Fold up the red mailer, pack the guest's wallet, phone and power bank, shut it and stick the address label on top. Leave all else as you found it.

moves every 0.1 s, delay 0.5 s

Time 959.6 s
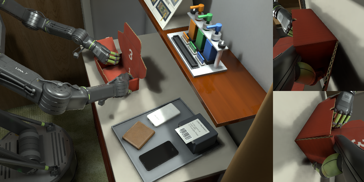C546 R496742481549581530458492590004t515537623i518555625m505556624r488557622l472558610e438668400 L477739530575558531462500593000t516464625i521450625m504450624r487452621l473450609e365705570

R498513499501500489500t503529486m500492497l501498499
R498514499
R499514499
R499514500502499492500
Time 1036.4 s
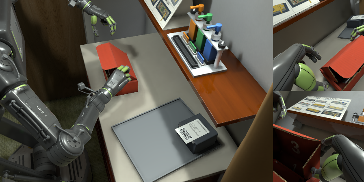C546 R490718479537554576546418535037t514522624i524575625m506573625r490541565l479539559e449687365 L465696532518593469403521507060t514490624i524416626m506415626r490460566l478461559e363662585

L511521470509490514500
L507534482505494509500
Rt501499500 L502526493502497504500
hold
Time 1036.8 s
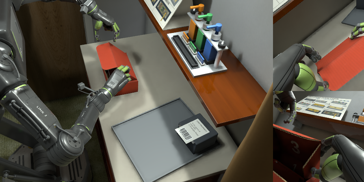C546 R490718479537554576546418535037t514522624i524575625m506573625r490541565l479539559e449687365 L469696519496599485401494487060t514490624i524416626m506415626r490460566l478461559e391669577

Lt501500500
hold
R500498498 L499501500m500501499
R504491485 L498502500501500496500t501499500
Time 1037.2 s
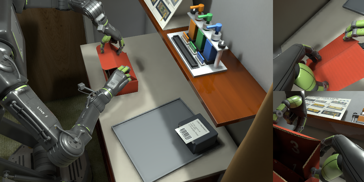C546 R490718479537554576546418535038t514521624i524575625m506573625r490541565l479539559e449687365 L474706508479597493407478472060t514491624i524416626m506415626r490460566l478461559e413672562

R508483471 L497504500502500492500t502499500
R510479465t501500500i500499500m500501500r500500501l500500501 L497504499503500491500m501501500
R509480467 L497505499503500491500m501500500
R506487480 L499506500502500492500
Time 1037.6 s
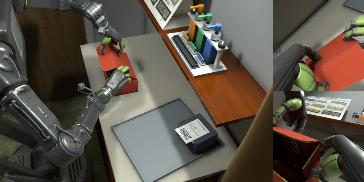C546 R490718479537554576546418535038t513521624i524575625m506573625r490541565l479539559e449687365 L474707508479598494407478472061t514491624i524416626m506415626r490460566l478461559e413673561

R502495494 L500506500501500493500m500500501
L500506501502500493500
R499499501 L500506501502500493500m499504500
L500506500501500495500t500491500i500503500r500500499l501500499
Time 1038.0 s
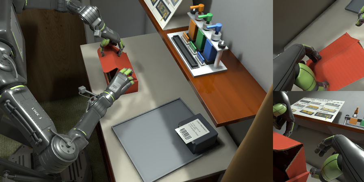C546 R494711467537554576546418535038t515520624i524574625m506573625r490541565l479539559e447680356 L474708508490599497405489471060t515490624i524416626m506416625r490460566l478461559e411675562

L500506500r500500498l501500498
L500506500501500496500i500504500r500500497
L499506500502500494500t501493500m500503500r500499498l500500498
L499505501502500494500t502493500i500503500m500504500r500499498
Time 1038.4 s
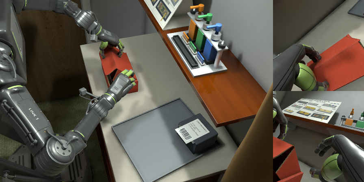C546 R495709464537554576546418535038t515520624i524573625m506573625r490541566l479539560e446677352 L475711508500600501404500471060t515491624i524416626m507416626r490460566l478461559e408677563

L499504501501500494500
L499505501502500491500
L498507500503500489500e491506502
L496509500503500489500e490507502
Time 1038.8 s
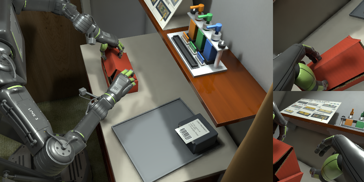C546 R495709464537553576546418535038t515520624i524573625m506573625r490541566l479539560e446677352 L475713508507600502405507471054t514487624i524419626m506419625r490460564l479461558e407679563

L495510499503500489500e489509501
L494511499503500490500t501496500m500499500
L494510499502500492500
L494509499502500494500r500500499l501499499
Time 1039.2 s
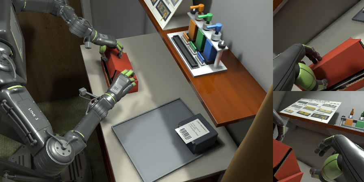C546 R495709464537553576546418535038t515520624i524573625m506573625r490541566l479539560e446677352 L475714508516599505406517471049t515485624i524421626m506422625r490459562l478461557e404681564

L495507499501500495500t501493499i500504499m500504500
Lt501494499
L499502500r500500499l500500499
hold
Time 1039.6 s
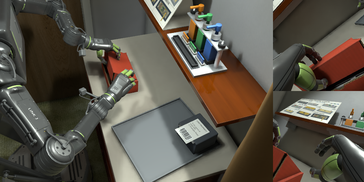C546 R495709464537553576546418535038t515520624i524573625m506573625r490541566l479539560e446677352 L474717508531595510409533473047t515484624i524421626m506422625r490459562l478461557e400684564

L499502500500500500500r500499498l500500499
Ll500500499
hold
Lr500500499l500499499
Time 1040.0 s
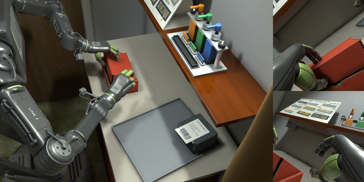C546 R495709464537554576546418535038t515520624i524573625m506573625r490541566l479539560e446677352 L473720507538592511412540473047t515484624i524422625m506421625r490459561l479460556e397687564

Lr500500499
Lr500500498l501499499
R499499501 Ll501500499
Lr500499499
Ll500500499
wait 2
R511501482494503503500t500502500i500499500m500498500 L496501499499500504500t500497500i500501500m500502500
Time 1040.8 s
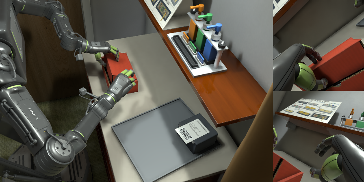C546 R495709464537554576546418535038t515520624i524573625m506573625r490541566l479539560e446677352 L473720507538592512412540474047t515483624i524422625m506421625r490458558l479459553e397687564

R522502463488505506500t501512498i499494499m500494498r500500498l500500498e495474480 L493501498498500506500t500499500i500500501m500501500
R525502454486506507500t500504500i500498500m500498500r500499500l500500499e494468478 L491503498499500505500t500502500i500499500m500499500
R525502454485506507500t501514497i499492499m500493498r500500498l500500498 L490506497
R525502455485506507500t500500501i500499500m500499500r500500501l500500501 L489510497t500504500i500500499m500500499
R525502456485506507500t501509498i500495499m500494499r500501499l500500499 L488512497t500503500
R525503456487506505500t499492502i501502501m500502502r500500502l500500501 L489512497499501501500t500510500i499495500m500497499r500502503l501502502
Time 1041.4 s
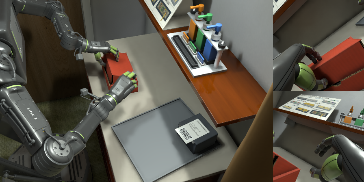C546 R498710458537559571550422539037t515521624i524573625m506573625r490541566l479539560e446675350 L472720507536593511411537473050t515484624i524420625m506419625r490457558l478459552e397687564

R523504459490506502500i501502501 L489512497m500498500r500502504l501502503
R513503474495504500500m500504501 L492508498i499497500m500499500r500501503l501502503
Re495506498 L495504499r500500502l500500505
Rt500499500e496508499 Li500502501m500504500r500500502l500500503
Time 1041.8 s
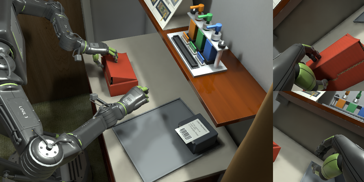C546 R510712438535577553561438549021t516531623i523567625m506567624r490540565l478539559e443662342 L469722506534594511411535473058t515486624i524414625m506412625r490457558l478459552e397688564

Re496510500 Li500504501m501506500l500500503
Re496509500 Li500505501m501507500r500500502l500500502
Re496509500 Li500506501m501508501r500500502
Lm500509501r500500502
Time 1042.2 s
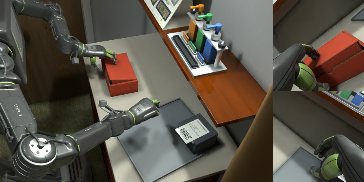C546 R518714423536583542566446551029t515525624i524569626m506569626r490540566l478539559e441656339 L467725505534594510410535473074t514495624i524407625m506405625r490459561l479461555e395690564

R499499500e497507500 Li500506500r500500502
Re496508500 Li500506500m500509500
Re496508500
hold
